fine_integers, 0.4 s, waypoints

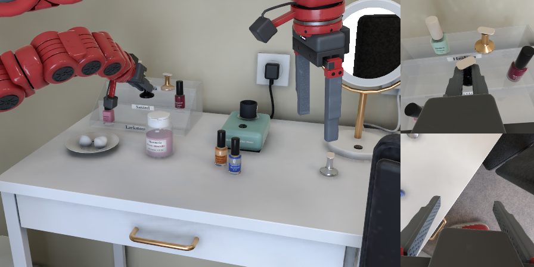R 752 -157 198, 15 4 -99, -26 -96 -8, 80. L 720 426 97, 61 58 -54, 69 -72 0, 12. Camera 280 -650 446, 45 81 -38, 87 -49 0
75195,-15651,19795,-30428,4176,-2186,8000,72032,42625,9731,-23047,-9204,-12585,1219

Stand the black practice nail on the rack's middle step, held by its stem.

75193,-15745,19780,-30461,4168,-2079,8000,72114,43268,9307,-23118,-9057,-12668,0
